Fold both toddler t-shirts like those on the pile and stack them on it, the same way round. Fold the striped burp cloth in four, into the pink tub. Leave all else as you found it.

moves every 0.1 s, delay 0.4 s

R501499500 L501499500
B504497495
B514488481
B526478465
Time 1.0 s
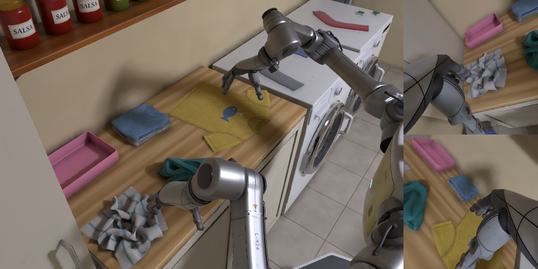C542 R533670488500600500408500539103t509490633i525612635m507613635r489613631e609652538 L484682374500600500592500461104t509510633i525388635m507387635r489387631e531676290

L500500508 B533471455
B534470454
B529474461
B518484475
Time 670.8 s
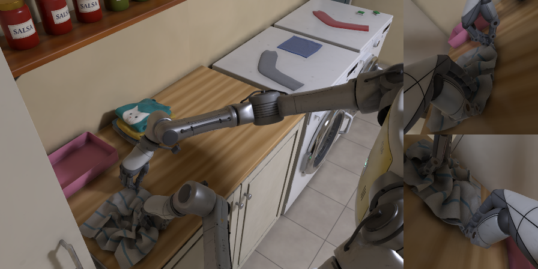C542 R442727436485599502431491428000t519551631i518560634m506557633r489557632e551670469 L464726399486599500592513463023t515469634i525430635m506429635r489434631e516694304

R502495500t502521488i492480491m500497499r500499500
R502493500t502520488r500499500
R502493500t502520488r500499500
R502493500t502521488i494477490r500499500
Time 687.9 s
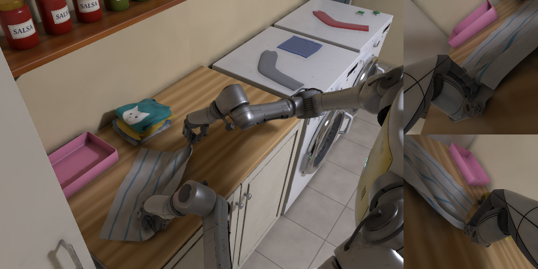C542 R493709472492599511401491507000t519553630i518564636m505556633r489556631e597690501 L464726399486599500592513463024t515470634i525430635m506429635r489434631e516694304

Rt502524486
Rt502524486
Rt502524486
Rt502524486
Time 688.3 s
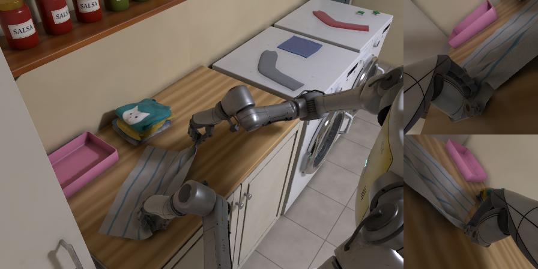C542 R497709472493599512401492512000t519553630i518564636m505556633r489556631e600692500 L464726399486599500592513463024t515470634i525430635m506429635r489434631e516694304

Rt502524486
R502500500t502524486
R503501501t502524486 L501499499501500502500
R504502502500501500500t502524486 L502498499502501505500
R505502503t502524486 L502498498502501506500
R506503503500501500500t502524486 L502498498503500506500m500501500
R505503503t502524486 L502498499503500506500
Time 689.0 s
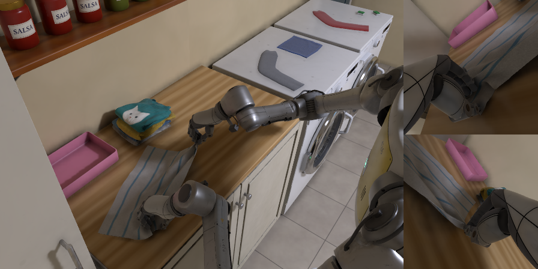C542 R497710472494599512401492512000t519553630i518564636m505556633r489556631e599692500 L464725399486599500592513463024t515470634i525430635m506429635r489434631e516694304

R505503503500501500500t502524486 L502499500503501506500
R505503503500502500500t502524486 L502499500503501506500
R506503503t502524486 L502499499502501506500
R506502503t502524486 L503498499502501506500
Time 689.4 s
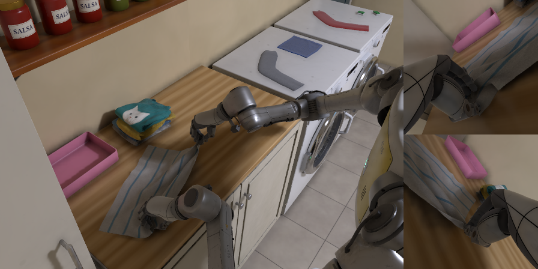C542 R499711473494599511401492513000t519553630i518564636m505556633r489556631e602693501 L464725398477597504590522463024t515470634i525430635m506429635r489434631e518695302

R505502503500501500500t502524486 L503498499503501507500
R505503503t502524486 L502499499503501507500
R505503503500501500500t502524486 L502500498503500506500
R505503503t502524486 L502499499t499503500i500496500m500496500r500491500
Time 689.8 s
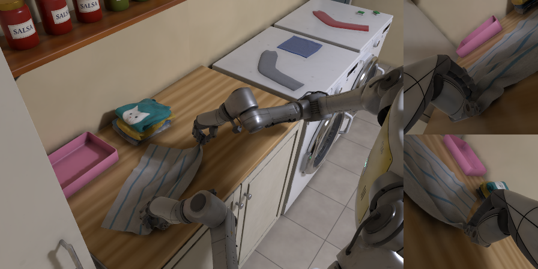C542 R501713475494599511401492515000t519553630i518564636m505556632r489556631e604694501 L464725398469595507587531463024t515470634i525430635m506430635r489434631e521697300

R505503502500502500500t502524486 Lt499505500i500494500m500494500r500489500
R505503502t502524486 Lt499506500
R505503502t502524486 Lr500496500
R506502503501501500500t502524486 Lt499505501
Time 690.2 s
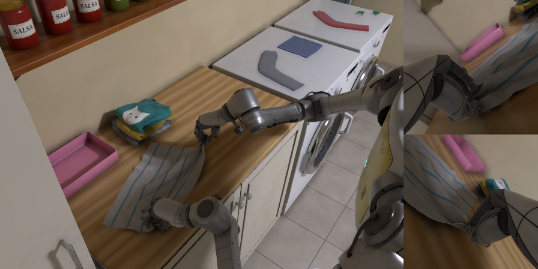C542 R503714476494599511402492516000t519553630i517564636m505556632r489556631e606695501 L465724398461591511584541464024t515470634i525430635m506430635r489434631e525700297

R506502503t502524486 Lt499505501
R505503503500501500500t502524486 Lt499505501
R505503503500502500500t502524486 Lt499505501
R505503503t502524486 Lt499506501
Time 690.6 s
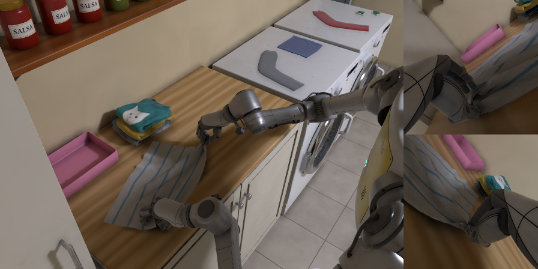C542 R504716478494599512402492518000t519553630i518564636m505556632r489556631e609695501 L465724398460591512584541464033t515473633i525424635m506424635r489423631e525700297

R505503502t502524486
Rt502524486 Lt499506501
Rt502524486 Lt499506501
R501499500t502524486
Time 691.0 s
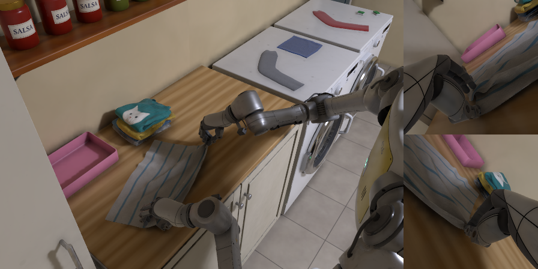C542 R506717479495599512402492520000t519553630i518564636m505556632r489556631e611696501 L465724398460591512584541464034t515474634i525424635m506424635r489423631e525700297

Rt502524486 Lt499507501
Rt502524486
Rt502524486
Rt502524486 L500501500500501500500t498510500i500497500m500497500r500497500
R500500499t502524486 L499501501499502499500
Rt502524486 L498500502498502497500t498511500i500497500m500497500
R500500499t502524486 L498500502498502496500t498512500i500497500m500497500r500497500e490491501
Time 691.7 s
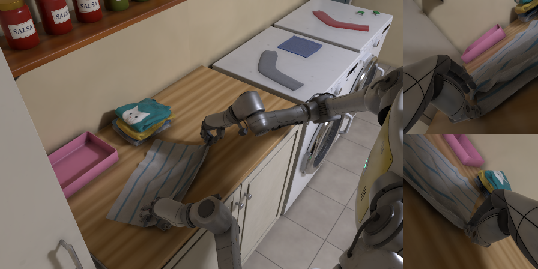C542 R507718480495599512402492520000t519553630i518564636m505556632r489556631e613696502 L465724398461591512584541464034t514474634i525424635m506424635r489423631e525700297

R500500498500501501500t502524486 L498500502498503496500t498512500
Rt502524486 L498501501498503496500
R501500498500500500500t502524486 L499501500498502496500
Rt502524486 L499502500498502495500t499508501
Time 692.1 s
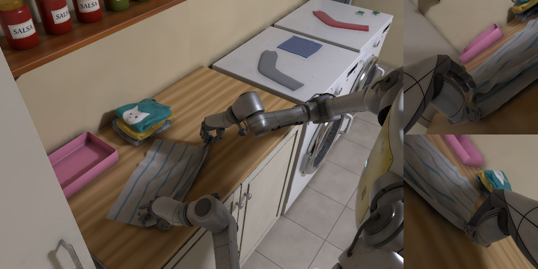C542 R507718479495599512402492520000t519553630i518564636m505556632r489556631e612697501 L464724399463592511584538461042t514479634i525421635m506420635r488420631e523699298

R500500499t502524486 L499502500497502495500t499506501
R500500499t502524486 L500502500497501495500
R500501498t502524486 L500502500497501495500t499505501
Rt502524486 L500502500497501495500t499504501
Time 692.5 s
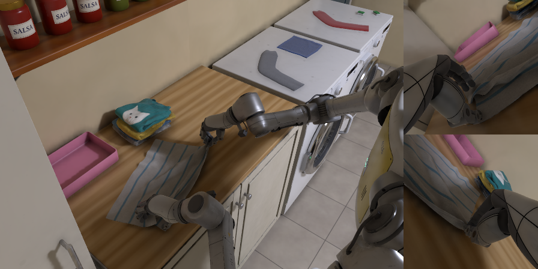C542 R507719479494599512402492520000t519553630i518564636m505556632r489556631e613697501 L463724400470595510585531457048t513483634i525419635m506419635r488418631e520695298

R500500498t502524486 L500502499498501496500
Rt502524486 L500503499498501496500t499503500
R500500498t502524486 L500503499497501495500
Rt502524486 L499503500497502495500
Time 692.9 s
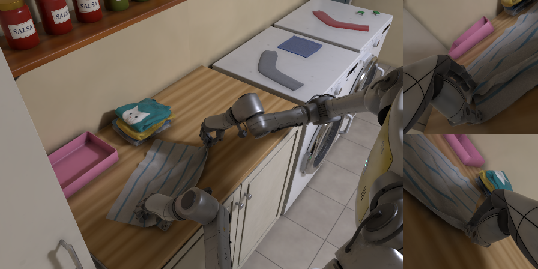C542 R507719478494599512402492520000t519553630i517564636m505556632r489556631e612697501 L463724400478597506586523454048t513483634i525419635m506418635r488418631e516692299

Rt502524486 L499502500497502495500t499503500
R501500499t502524486 L500502500497501495500
Rt502524486 L500502499497501496500t500502500
Rt502524486 L500502500497501496500t500502500
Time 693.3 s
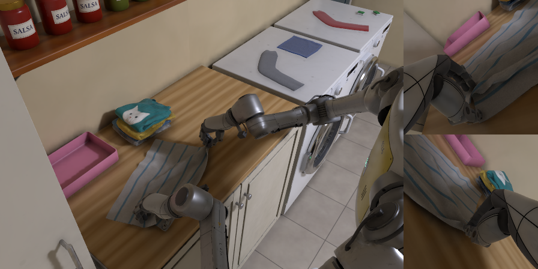C542 R507720478494599512402492520000t519553630i517564636m505556632r489556631e612697500 L463725400485599503586515452047t513482634i525419635m506418635r488418631e514690301

Rt502524486 L500501500498501496500t500501500
Rt502524486
Rt502524486
Rt502524486 L501500499t500500499
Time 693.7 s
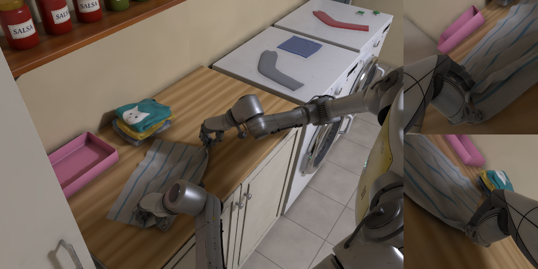C542 R507720478494599512402492520000t519553630i517564636m505556632r489556631e612698500 L463726401492600498586506450047t513482634i525419635m506418635r488418631e511688302

Rt502524486 Lt500499500
Rt502524486
Rt502524486
R500499499t502524486 Lt500499500
Rt502524486
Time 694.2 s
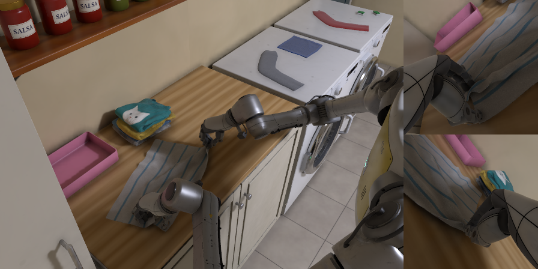C542 R507720478494599512402492520000t519553630i517564636m505556632r489556631e612698500 L463726401495600497586503449047t513482634i525419635m506418635r488418631e510687303

R500499499t502524486
Rt502524486 Lt500498500
Rt502524486
Rt502524486 Lt500501500i500498500m500498500r500498500
R502500499t502524486 L501500499i500497500m500497500
R504500497t502524486 L502500498i500498500m500498500
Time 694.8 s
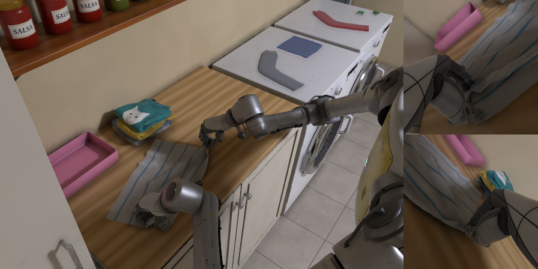C542 R506720478494599512402492520000t519553630i517564636m505556632r489556631e612698500 L463726401495600497586503449046t513481634i525419635m506418635r488418631e510687303

R505499497t502524486 L503499498500500501500t499504500i500496500m500497500r500496500
R505498497500501500500t502524486 L504499498t499503500i500499500m500499500r500498500
R505499497t502524486e501499501 L504500498t499507500i500496500m500496500r500496500
R505500496t502524486 L503500498t499504500i500499500m500499500r500499500
R505499497t502524486 L503500498t499507500i500496500m500496500r500496500
R505499497t502524486 L504500499t499504500i500499500m500499500r500499500
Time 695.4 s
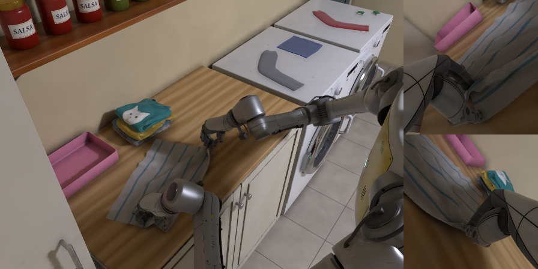C542 R508720477494599512402492520000t519553630i517564636m505556632r489556631e613698500 L463726400494600497586503449052t513483634i525415635m506415635r488414631e510687303

R505499497t502524486 L504500499t499507500i500496500m500496500r500496500
R505500497500501500500t502524486 L504500498500500499500t499504500i500498500m500498500r500498500
R505500497t502524486 L503500498t499506499i500495500m500495500r500495500
R505499497t502524486 L503499498i500498500m500497500r500498500
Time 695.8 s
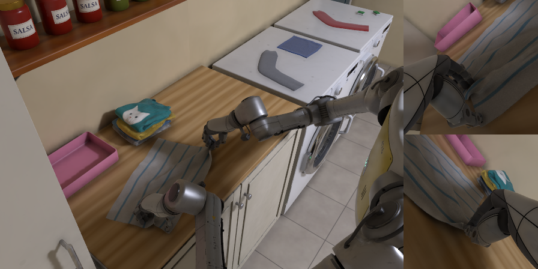C542 R509720476494599512403492521000t519553630i517564636m505556632r489556631e614698500 L465726400494600497586503449060t512488634i525412635m506412635r488411631e511687302

R505498497t502524486 L504499499t499506499i500495500m500495500r500495500
R505499497t502524486 L504499499t500502500i500497500m500498500r500498500
R505499497t502524486 L503499499t500502501i500495500m500495500r500495500
R505499497500501500500t502524486 L503499498t500499501i500498500m500497500r500498500
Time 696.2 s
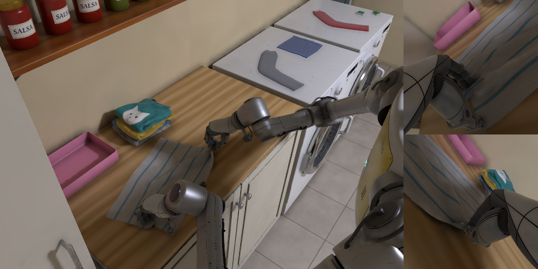C542 R511720474494599512403492522000t519553630i517564636m505556632r489556631e615699499 L466726399495600497586502449070t511494634i525408635m506408635r488407631e511687302

R505499497t502524486 L503499498t500502500i500495500m500495500r500495500
R505500497t502524486 L504499498t500501500i500498500m500498500r500498500
R505500496t502524486 L504499499t499505500i500495500m500495500r500495500e498497500
R505499496t502524486 L504499499t500502500i500499500m500499500r500499500
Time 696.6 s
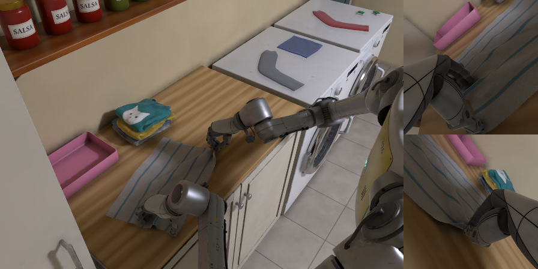C542 R513720473494599512403492522000t519553630i517564636m505556632r489556631e616699499 L467726399495600497586503449078t511497634i525403635m507403635r488403631e512688301

R505499497t502524486 L503499499t499504500i500496500m500496500r500496500
R505499497500501500500t502524486 L503499498t499506500i500494500m500494500r500493500
R505499497t502524486 L503499498t499508500i500493500m500493500
R505499497t502524486 L503499498
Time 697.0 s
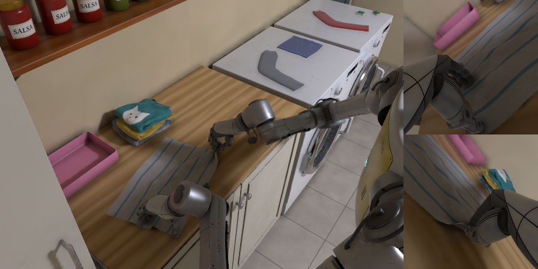C542 R515720472494599512403492523000t519553630i517564636m505556632r489556631e617700499 L468726398495600497586503449085t510500634i525398635m507398635r488398631e512687300

R505499497t502524486 L503499498t500501500
R505499497t502524486
Rt502524486 L502500499
Rt502524486 Lt500499500
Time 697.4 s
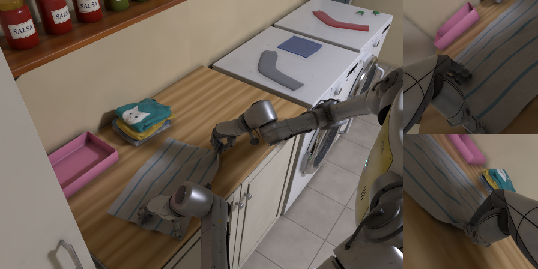C542 R517720471494599512403492523000t519553630i517564636m505556632r489556631e618701498 L469726398495600497586503449099t509507634i525391635m507392636r488391631e512687300

Rt502524486
Rt502524486
Rt502524486
Rt502524486 L501497500t500497501i500502501r501502500
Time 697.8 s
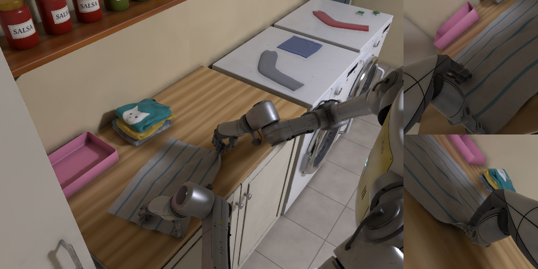C542 R518720470495599512403492523000t519553630i517564636m505556632r489556631e619701498 L470726397495600497586503449100t509507634i525391635m507391635r488391631e512687299

Rt502524486 L501495500t500491502i500505501m500502500r501505500
Rt502524486 L501494499t500483502i499509501m500505500
Rt502524486 L501494499t500475502i499513502m500508501r500503500
Rt502524486 L501494500t499507498i500496499m500501500r500499500
Rt502524486 L501493500t498513498i501493499m500499500r500499500
Rt502524486 L503495498t498506499i500498499m500501499r500501500
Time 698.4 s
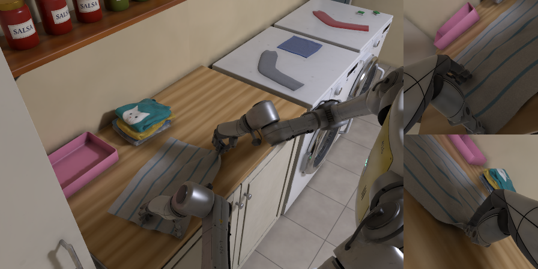C542 R518720470495599512403492523000t519553630i517564636m505556632r489556631e619701498 L470725397495600497586503449095t510504635i525393636m507391635r489393631e512687299

Rt502524486 L507497496t499505499i500498499m500501500
Rt502524486 L510499494501499501500t500500499i500502499m500503500r500504500
Rt502524486 L511499494502499501500i500502499m500503500
Rt502524486 L510499494t500499499i500504500m500504500r500504500
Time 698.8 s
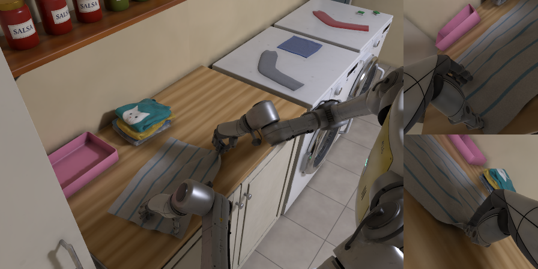C542 R518720470495599512403492523000t519553630i517564636m505556632r489556631e619701498 L470723397495600497586503449087t510499635i525396636m507396636r489395631e512686299

Rt502524486 L510499494501499501500t501497500i500504500m500503500
Rt502524486 L510500494501499501500t501496500i500504500m500503500r500503500
Rt502524486 L511499494t501495500i500504500m500503500
Rt502524486 L510499494502500501500i500504500m500504500r500503500
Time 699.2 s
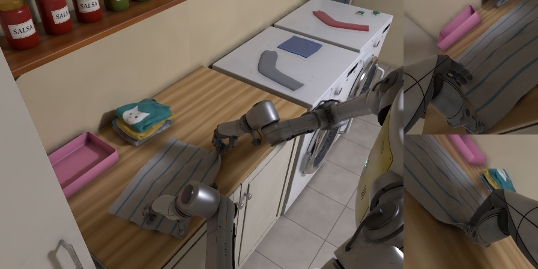C542 R518720470495599512403492523000t519553630i517564636m505556632r489556631e619701498 L473723395494600498586504450086t510500634i525398635m507399635r489399631e514688297

Rt502524486 L510499493502499501500t500497500i500502500m500501500r500504500
Rt502524486 L510499493t500486500i500508500m500505500r500504500
Rt502524486 L510499494501499501500t500499500i500501500m500502500r500501500
Rt502524486 L509501495502499502500t500499500i500501500r500501500
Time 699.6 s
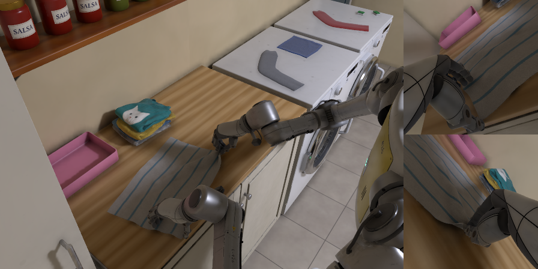C542 R518720470495599512403492523000t519553630i517564636m505556632r489556631e619701498 L477722393493600500587506451077t511496634i524403635m507403635r489402631e516689294

Rt502524486 L506504497503500505500t499504500e508504493
Rt502524486 L504505498504500507500t500501500
Rt502524486 L503505499504500507500
Rt502524486 L503505499504500506500m500501500
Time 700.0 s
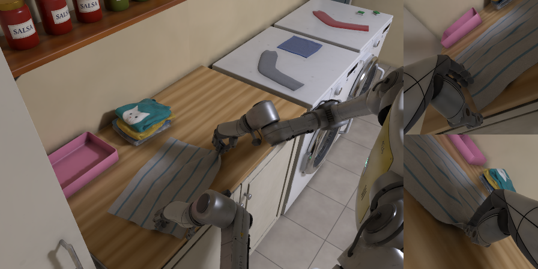C542 R518720470495599512403492523000t519553630i517564636m505556632r489556631e619701498 L481722391492600502587508452063t512487634i524409636m506407635r489406631e519691290

Rt502524486 L502506499503500506500
Rt502524486 L502506499503500505500
Rt502524486 L501506500503500505500
Rt502524486 L501504499502500504500
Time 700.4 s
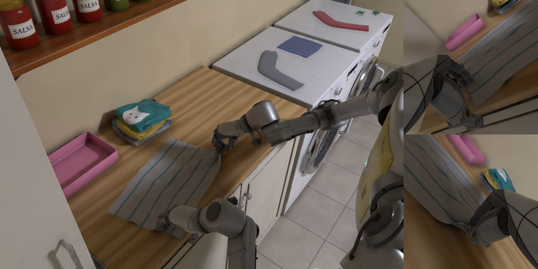C542 R518720470495599512403492523000t519553630i517564636m505556632r489556631e619701498 L482724390483598507586518453068t512491634i525407635m506407635r489406631e524693287

Rt502524486 L501501499
Rt502524486 L501500500
Rt502524486
Rt502524486
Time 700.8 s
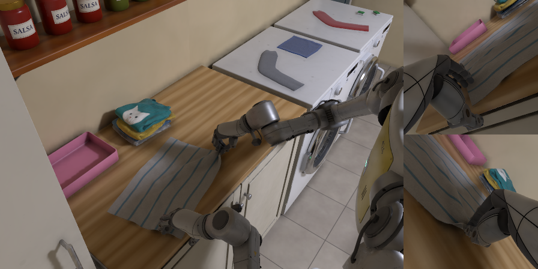C542 R518720470495599512403492523000t519553630i517564636m505556632r489556631e619701498 L483727390475596512585527454067t512491634i525407635m506407635r489406631e529697285

Rt502524486
Rt502524486 L501500499501500501500
Rt502524486 L501502499502500503500
Rt502524486 L501505499502500504500
Rt502524486 L502505500503500505500
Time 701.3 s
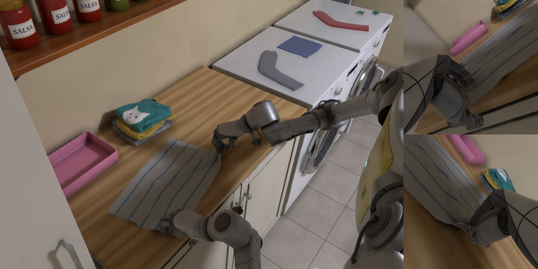C542 R518720470495599512403492523000t519553630i517564636m505556632r489556631e619701498 L483728390474596512584529454067t512491634i525407635m506408635r489406631e530697285

Rt502524486 L502505499503500505500
R502500499500501500500t502524486 L504505498503500506500
R503500498t502524486 L505503497503500506500
R504499498t502524486 L506502497504500506500
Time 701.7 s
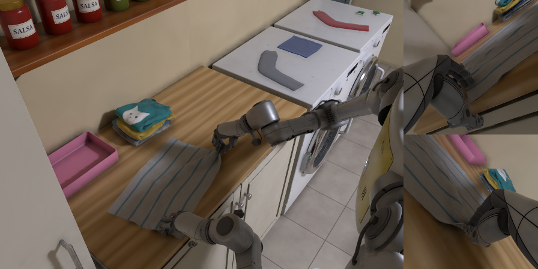C542 R518720470495599512403492523000t519553630i517564636m505556632r489556631e619701498 L482729390470594514583534455067t512491634i525407635m506408635r489406631e532699284

R504499498500501500500t502524486 L505503496504500506500
R504499498t502524486 L505503496504500506500e511504494
R503499498t502524486 L505503497503500506500
R503499498501501500500t502524486 L505502497503500506500
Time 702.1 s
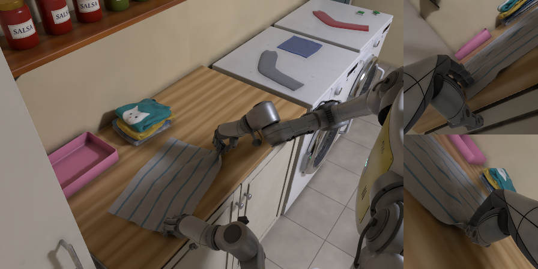C542 R519720470495599512403492524000t519553630i517564636m505556632r489556631e619702497 L483731389462590519579543457067t512491634i525407635m506407635r489406631e537702282

R504499498t502524486 L505502497503500506500
R504499498500501500500t502524486 L505502497504500506500
R503499498t502524486 L506503497504500506500
R503499498t502524486 L505502497504500506500
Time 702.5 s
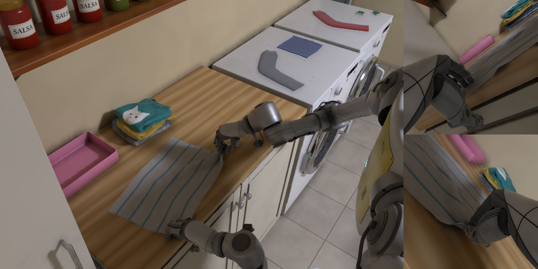C542 R520720469495599512404492525000t519553630i517564636m505556632r489556631e619702497 L485732388454586523575552459068t512491634i525407635m506407635r489406631e543704280

R504499498500501500500t502524486 L504502497503500507500
R504499499t502524486 L505502497503500507500
R503499499t502524486 L505503497504500506500
R503499498500501500500t502524486 L505503497504500506500
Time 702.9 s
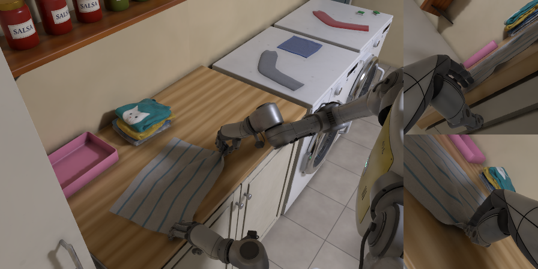C542 R521720468495599512404492526000t519553630i517564636m505556632r489556631e620703496 L487733387446580527570560462067t512491634i525407635m506407635r489406631e549706278

R504500498t502524486 L504502497503500506500
R504500498500501500500t502524486 L504502497503501506500
R504499498t502524486 L504502497504500506500
R503499498t502524486 L504503497504500506500
